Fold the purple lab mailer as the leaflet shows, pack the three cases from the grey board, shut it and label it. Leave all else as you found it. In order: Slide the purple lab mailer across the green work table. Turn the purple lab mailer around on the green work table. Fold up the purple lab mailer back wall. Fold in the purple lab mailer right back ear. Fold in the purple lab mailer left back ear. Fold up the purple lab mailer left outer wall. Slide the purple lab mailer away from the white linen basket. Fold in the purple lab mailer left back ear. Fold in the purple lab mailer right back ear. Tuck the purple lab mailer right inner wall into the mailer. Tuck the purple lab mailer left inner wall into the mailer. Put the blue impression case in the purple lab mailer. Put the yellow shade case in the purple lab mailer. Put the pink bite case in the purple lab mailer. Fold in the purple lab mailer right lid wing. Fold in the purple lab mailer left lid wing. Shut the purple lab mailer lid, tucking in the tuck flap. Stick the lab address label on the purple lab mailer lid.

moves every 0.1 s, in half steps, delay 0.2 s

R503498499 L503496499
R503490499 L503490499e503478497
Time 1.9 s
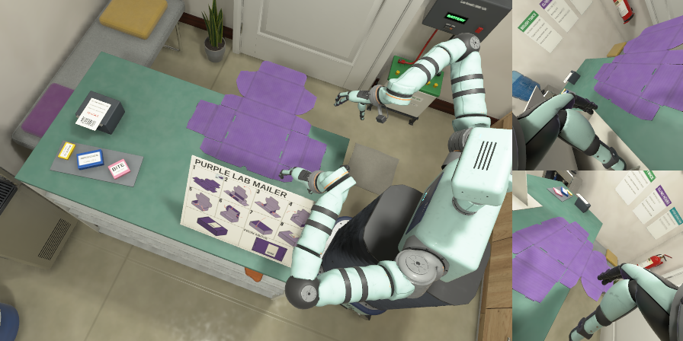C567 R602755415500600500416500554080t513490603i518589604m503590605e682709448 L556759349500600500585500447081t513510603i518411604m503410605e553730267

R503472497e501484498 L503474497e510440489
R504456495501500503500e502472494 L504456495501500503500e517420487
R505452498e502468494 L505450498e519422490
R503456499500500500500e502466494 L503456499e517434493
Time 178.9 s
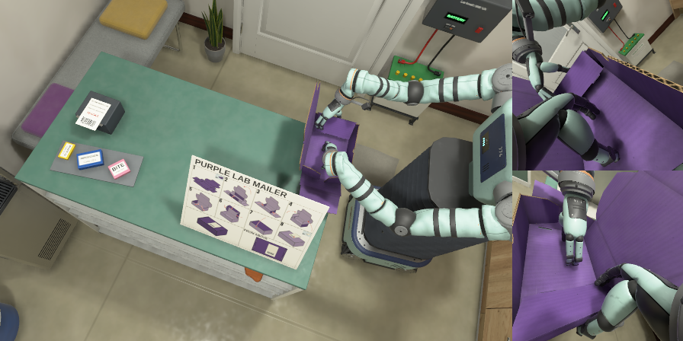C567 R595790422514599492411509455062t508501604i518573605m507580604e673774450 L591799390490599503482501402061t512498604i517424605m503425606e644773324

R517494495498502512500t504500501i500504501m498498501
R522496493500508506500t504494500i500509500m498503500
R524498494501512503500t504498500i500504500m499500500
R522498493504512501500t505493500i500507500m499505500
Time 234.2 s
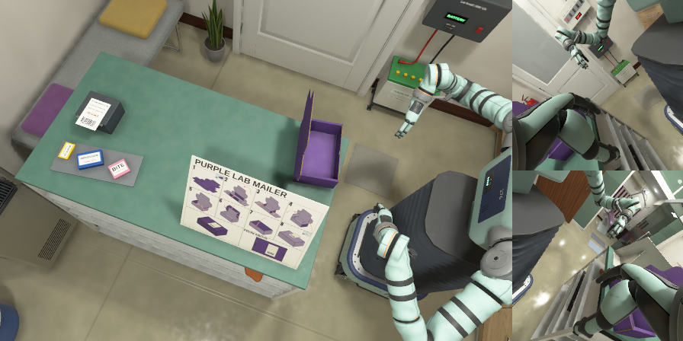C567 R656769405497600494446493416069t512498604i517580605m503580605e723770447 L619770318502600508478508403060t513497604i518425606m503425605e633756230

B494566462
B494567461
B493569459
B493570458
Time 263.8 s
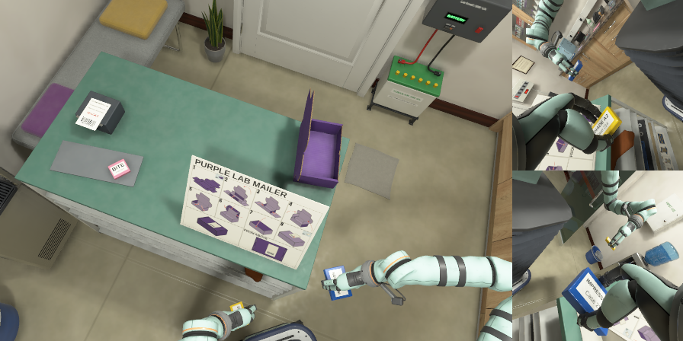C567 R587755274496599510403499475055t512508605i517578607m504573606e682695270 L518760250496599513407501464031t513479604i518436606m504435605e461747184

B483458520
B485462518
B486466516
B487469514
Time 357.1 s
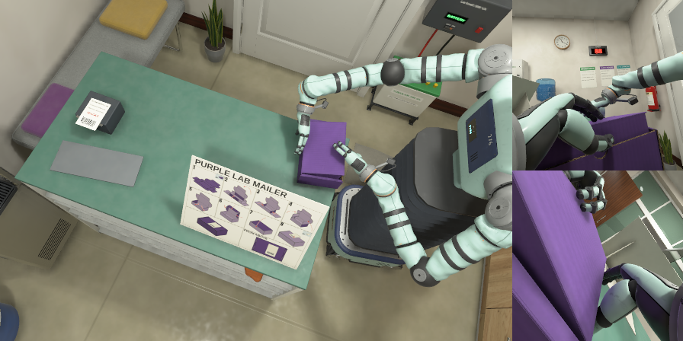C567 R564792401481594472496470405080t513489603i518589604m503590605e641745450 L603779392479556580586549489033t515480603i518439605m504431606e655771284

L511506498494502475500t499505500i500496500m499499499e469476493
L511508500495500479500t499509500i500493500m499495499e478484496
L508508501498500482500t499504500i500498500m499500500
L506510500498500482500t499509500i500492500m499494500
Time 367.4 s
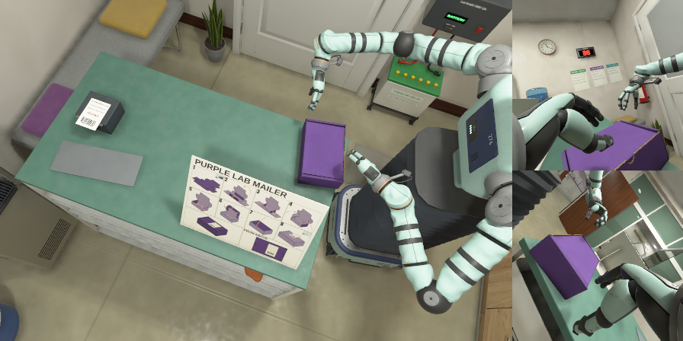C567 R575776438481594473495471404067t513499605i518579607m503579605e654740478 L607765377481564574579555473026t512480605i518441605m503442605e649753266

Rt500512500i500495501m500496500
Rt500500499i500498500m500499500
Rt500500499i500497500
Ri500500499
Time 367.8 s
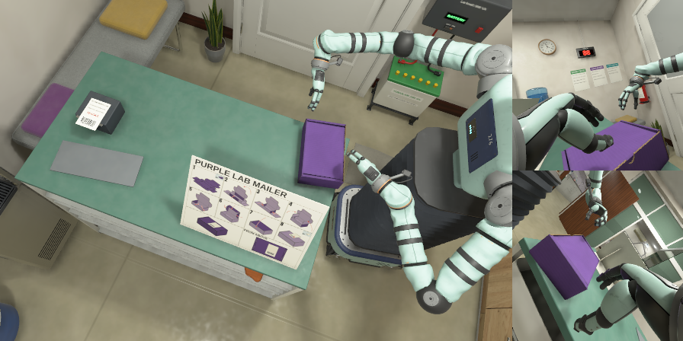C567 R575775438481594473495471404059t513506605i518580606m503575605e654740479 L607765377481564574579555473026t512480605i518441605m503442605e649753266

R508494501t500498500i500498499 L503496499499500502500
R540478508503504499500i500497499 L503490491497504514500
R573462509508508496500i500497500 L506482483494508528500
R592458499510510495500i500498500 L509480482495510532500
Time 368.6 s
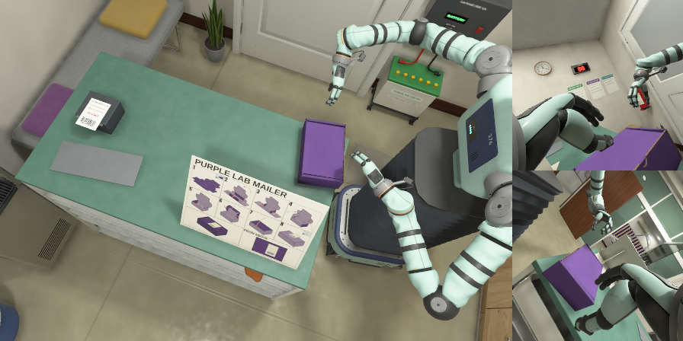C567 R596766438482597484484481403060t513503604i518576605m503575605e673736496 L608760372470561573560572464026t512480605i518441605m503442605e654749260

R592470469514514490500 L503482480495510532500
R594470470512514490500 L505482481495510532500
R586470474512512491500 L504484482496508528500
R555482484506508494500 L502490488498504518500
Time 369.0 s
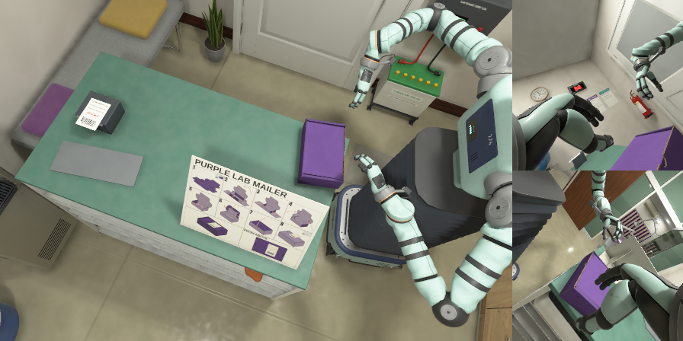C567 R616760432487599497472493404060t513503604i518575605m503575605e682725503 L608757368460556573537582457026t512480605i518441605m503442605e660750257

R519494494
hold
hold
hold
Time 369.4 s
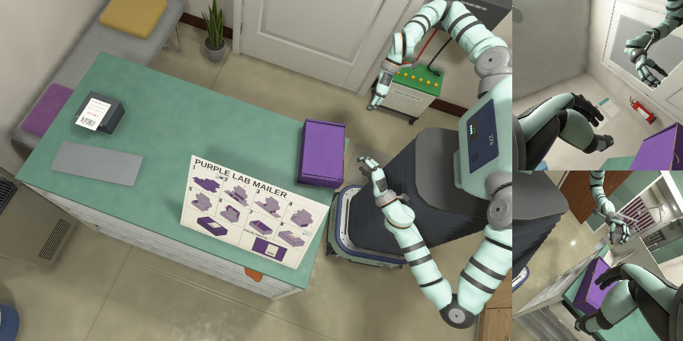C567 R626758429490599501467498406060t513503604i518575605m503575605e684721504 L608755366456553573527585454026t512480605i518441605m503442605e664752257

L504496499
R505496498
R506494496
hold
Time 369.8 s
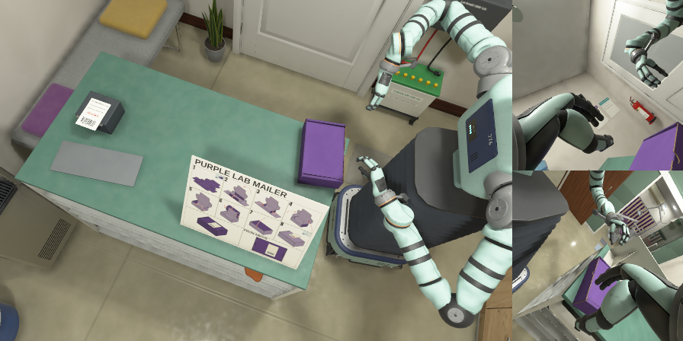C567 R626758429490600501467498406060t513503604i518575605m503575605e684721505 L608755366456553573527585454026t512480605i518441605m503442605e664752257

hold
hold
B500502499
B499506496
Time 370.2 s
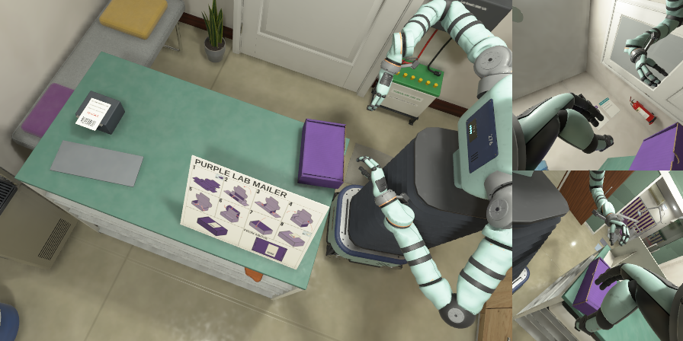C567 R626757429490600501467498405060t513503604i518575605m503575605e684721505 L608755366457553573527585454026t512480605i518441605m503442605e664752257

B497511493
B496517490
B496522486
B495527483
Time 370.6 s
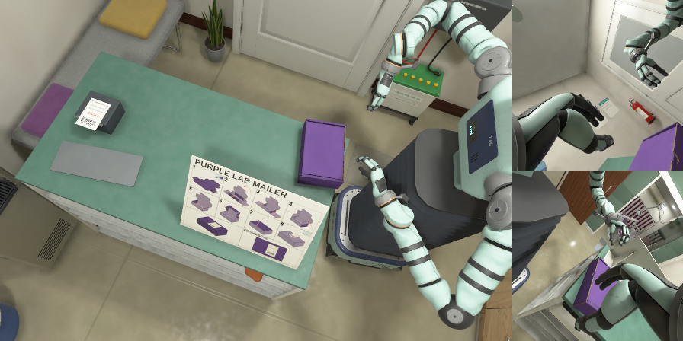C567 R627757427490600501466498406060t513503604i518575605m503575605e687721500 L608755365458553573526585454026t512480605i518441605m503442605e662752253

B493532480
B493537478
B492541475
B491545472
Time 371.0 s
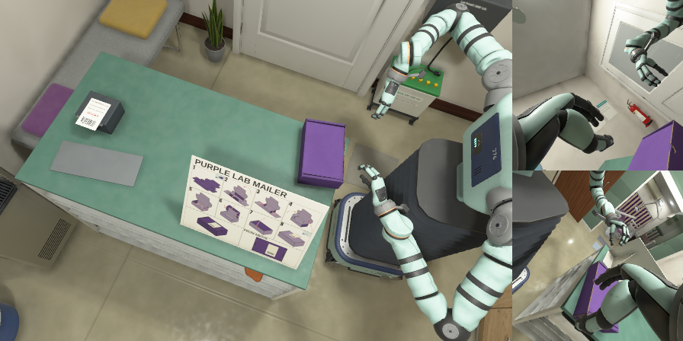C567 R630757418490600502461498408060t513503604i518575605m503575605e695721487 L608755356462553576524585453026t512480605i518441605m503442605e655752241

B491549469
B490553467
B489556466
B489559464
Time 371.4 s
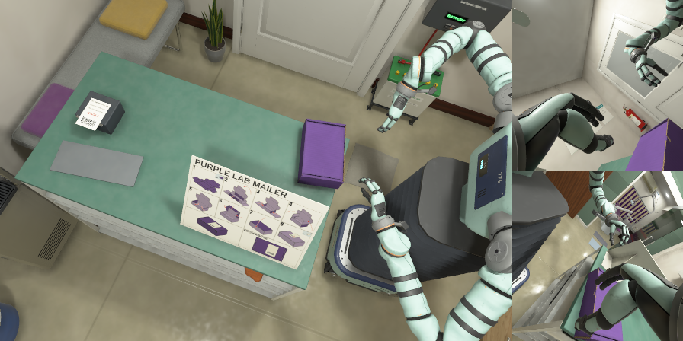C567 R635757403490600503452498412060t513503604i518575605m503575605e706721465 L608755344469553579519585451026t512480605i518441605m503442605e643752225

B489562462
R501498498 B489565460
B488567459
B488568458
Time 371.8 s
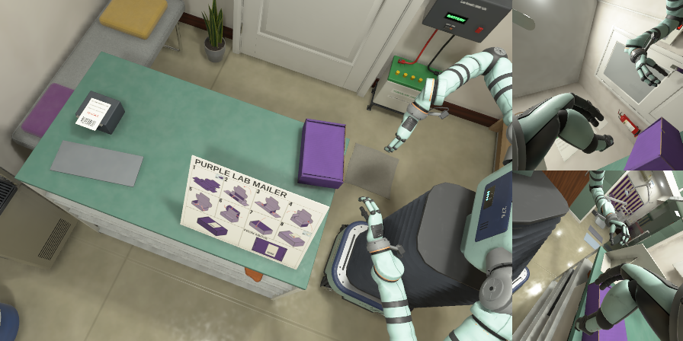C567 R639757384491600504443498418060t513503604i518575605m503575605e717721436 L605755328478553582513585449026t512480605i518441605m503442605e625752205

B488570457
B488571456
B487571456
B487571456
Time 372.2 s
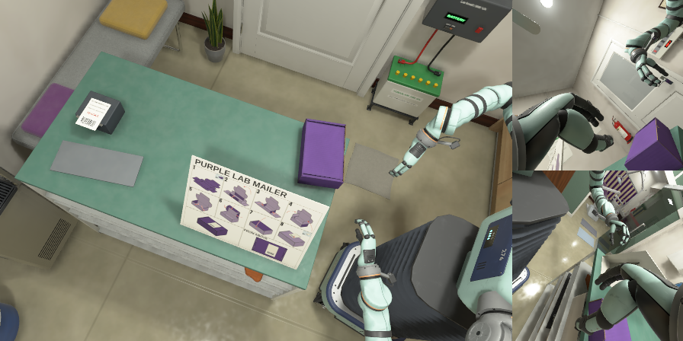C567 R641757361491599505432498426060t513503604i518575605m503575605e725721402 L599755310489553584507585447026t512480605i518441605m503442605e603752185

B488571456
B488570457
B488569458
B488567458
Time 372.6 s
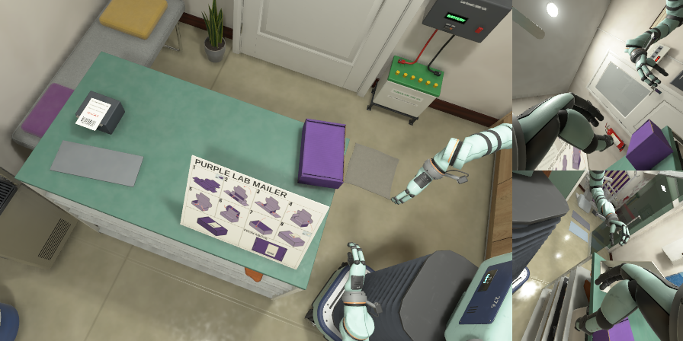C567 R639757334492599506422498438060t513503604i518575605m503575605e729721367 L590755290502553585498585447026t512480605i518441605m503442605e578752169

B488565459
B489563461
B489561463
B489558465
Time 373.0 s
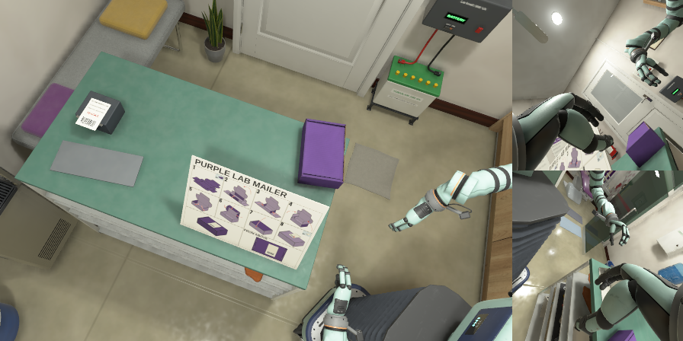C567 R635757315493599507415498447060t513503604i518575605m503575605e727721334 L581755277512553584492585448026t512480605i518441605m503442605e553752157

B490555466
B491551468
B491547471
B491543474
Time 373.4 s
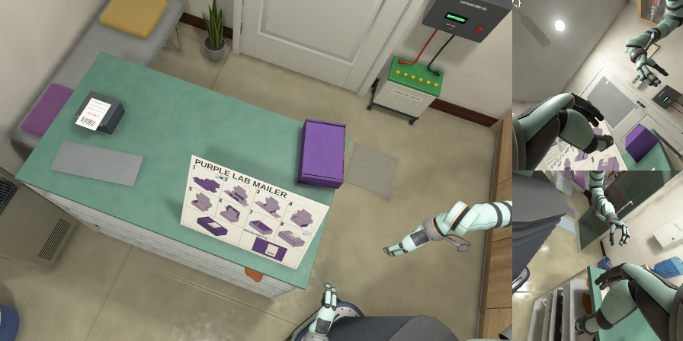C567 R629757297494599508410498457060t513503604i518575605m503575605e723721306 L571755265521553582487585449026t512480605i518441605m503442605e531752149

B493539476
B494534478
B494530482
B495525485
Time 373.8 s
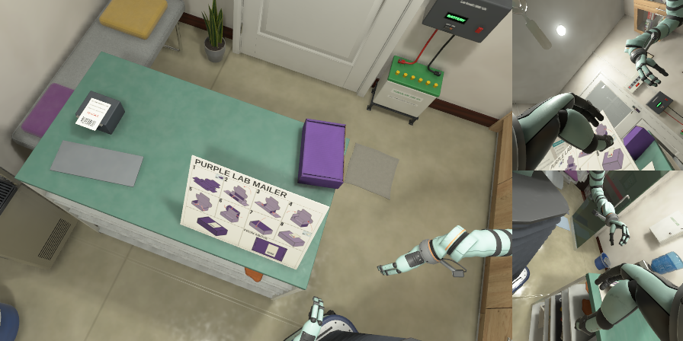C567 R623757284495599509407498464060t513503604i518575605m503575605e718721287 L563755257528553580483585450026t512480605i518441605m503442605e515752145

B496519488
B497514491
B498510494
hold
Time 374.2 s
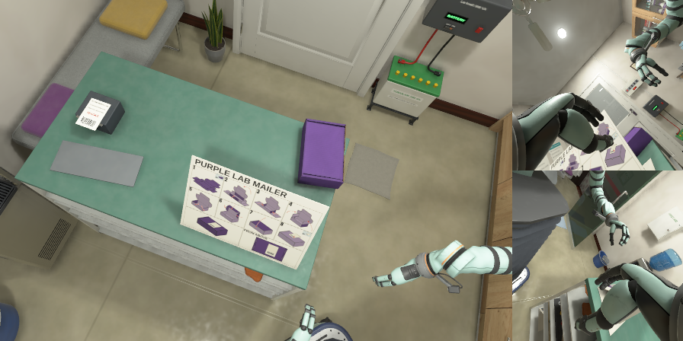C567 R619757277495600509405498468060t513503604i518575605m503575605e715721277 L558755253531553579481585451026t512480605i518441605m503442605e506752143

B501502499
B502505497
B504510494
B507515492
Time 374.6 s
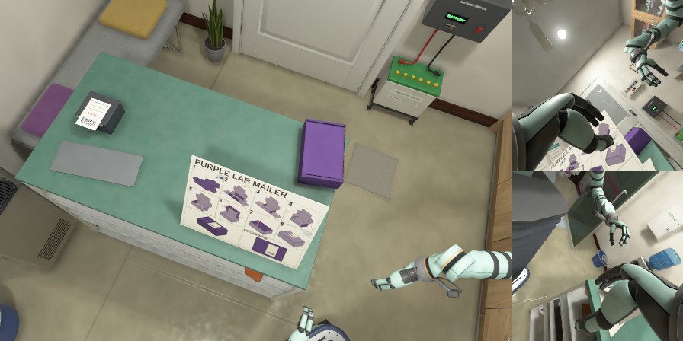C567 R619757277495600509405498469060t513503604i518575605m503575605e714721276 L558755253532553579480585451026t512480605i518441605m503442605e504752143

B509520489
B511525487
B513529484
B515533482
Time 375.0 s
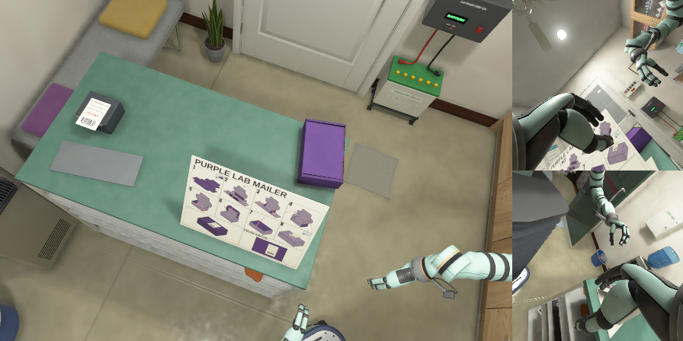C567 R614757276495600509404498472060t513503604i518575605m503575605e707721272 L552755254534553578478585452026t512480605i518441605m503442605e493752146

B517536480
B519540478
B521544476
B522548474
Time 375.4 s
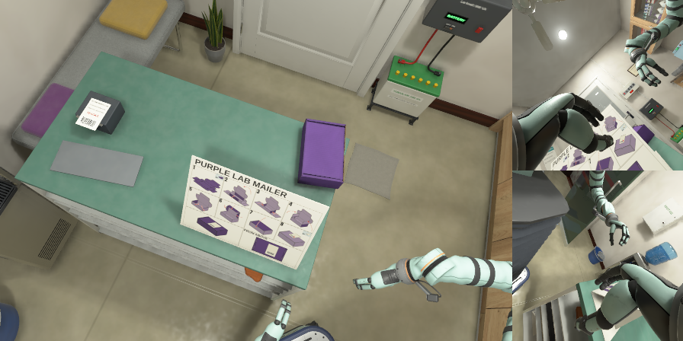C567 R601757276496599509402498478060t513503604i518575605m503575605e695721266 L538755258539553575475585453026t512480605i518441605m503442605e474752154

B524551472
B525554470
B526556469
B528558468
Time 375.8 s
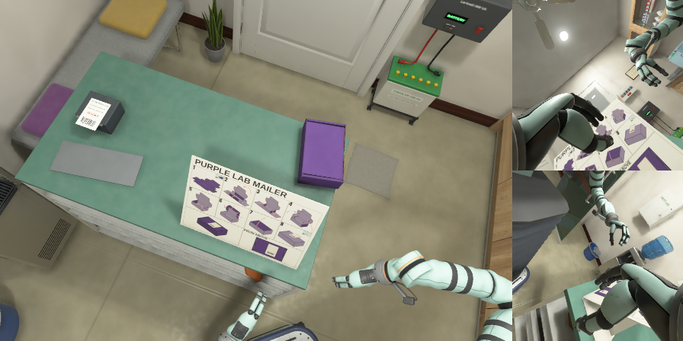C567 R586757276497599509401498486060t513503604i518575605m503575605e677721258 L522755263545553572472585455026t512480605i518441605m503442605e447752166

B529561467
B529562466
B530563465
B531564464
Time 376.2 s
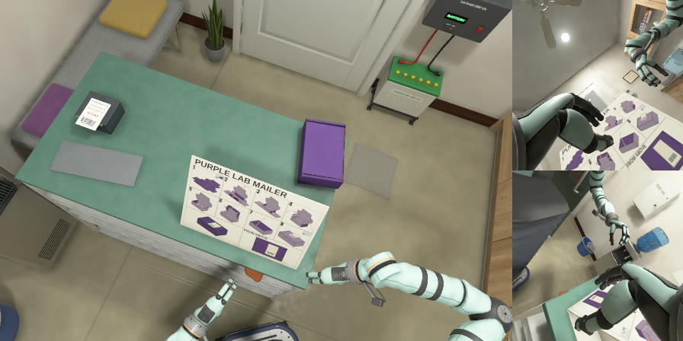C567 R567757279498600510400498496060t513503604i518575605m503575605e656721251 L502755272552553567467585458026t512480605i518441605m503442605e417752183

B531565464
B531565464
B531566464
B531565465
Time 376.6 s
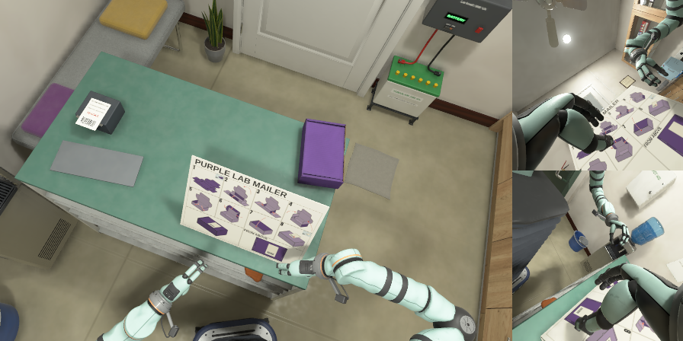C567 R546757283499600510400498507060t513503604i518575605m503575605e631721246 L480755284559553561463585462026t512480605i518441605m503442605e386752206

B531564465
B530564465
B529562465
B529560467
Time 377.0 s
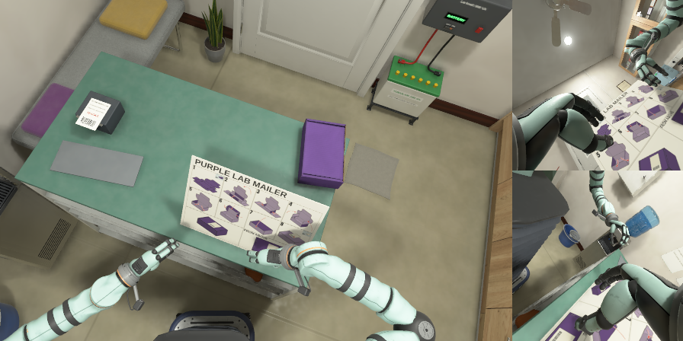C567 R526757291500600510402498518060t513503604i518575605m503575605e606721244 L461755299566553554459585466026t512480605i518441605m503442605e358752231

B528559468
B526556469
B525553471
B524551472
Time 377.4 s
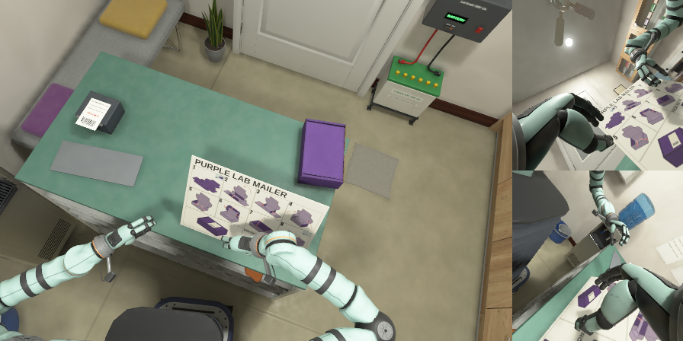C567 R508757299501600510404498528060t513503604i518575605m503575605e584721245 L444755314571553547456585471026t512480605i518441605m503442605e336752257

B523548473
B521544476
B519541478
B517537480
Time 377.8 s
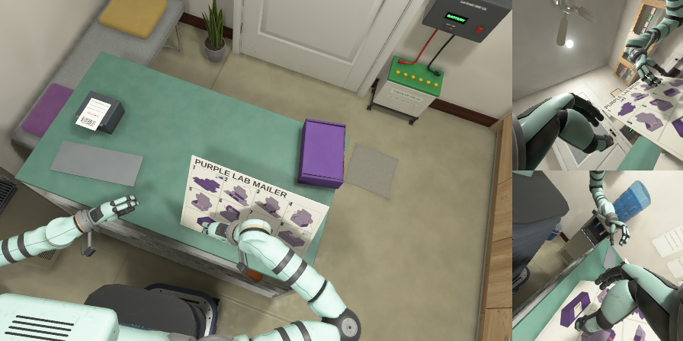C567 R494757308502600510407498536060t513503604i518575605m503575605e565721247 L431755328575553541454585475026t512480605i518441605m503442605e319752279

B515533482
B513529484
B511524487
B509519489
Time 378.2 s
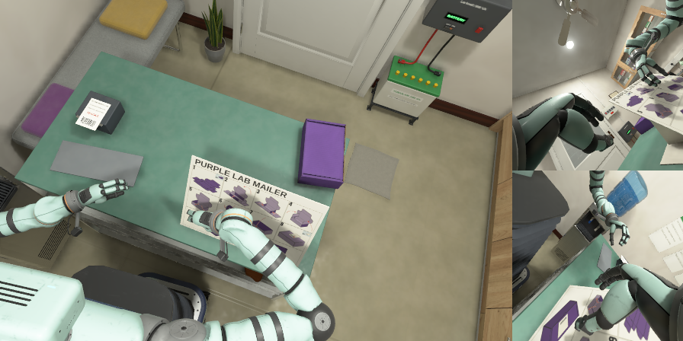C567 R484757315503600510409498542060t513503604i518575605m503575605e553721249 L423755339577553536452585478026t512480605i518441605m503442605e309752296

B507515491
B504511494
B502506497
hold
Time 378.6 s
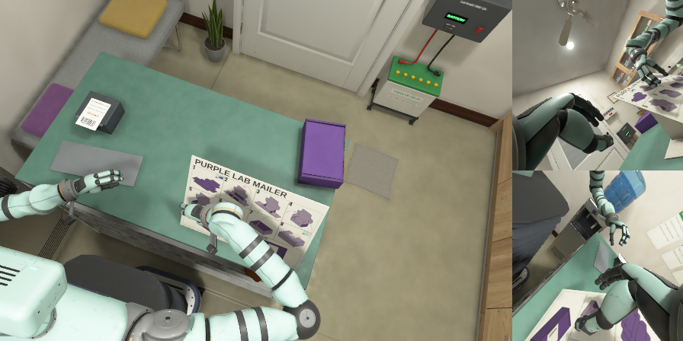C567 R479757319503600509411498545060t513503604i518575605m503575605e547721250 L419755345578553533451585479026t512480605i518441605m503442605e304752304

hold
hold
hold
hold
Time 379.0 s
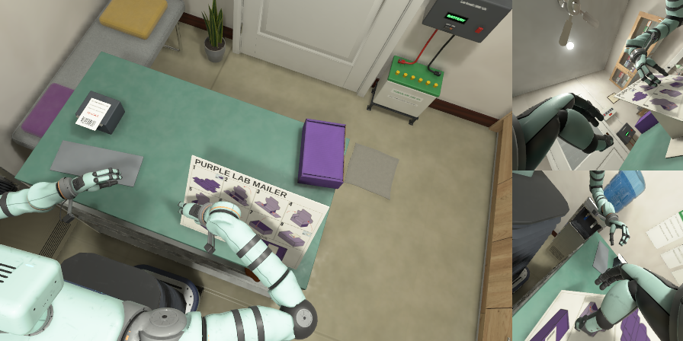C567 R480757318503600510411498545060t513503604i518575605m503575605e546721251 L419755345578553533451585479026t512480605i518441605m503442605e304752304

hold
hold
hold
hold
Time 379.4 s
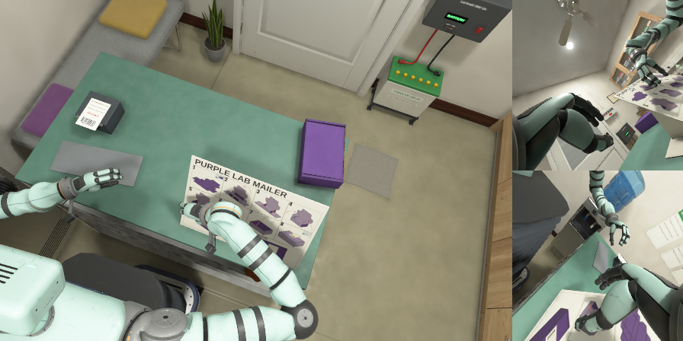C567 R479757319503600509411498545060t513503604i518575605m503575605e546721251 L419755345578553533451585479026t512480605i518441605m503442605e304752304

hold
hold
hold
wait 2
L468496531501498498500
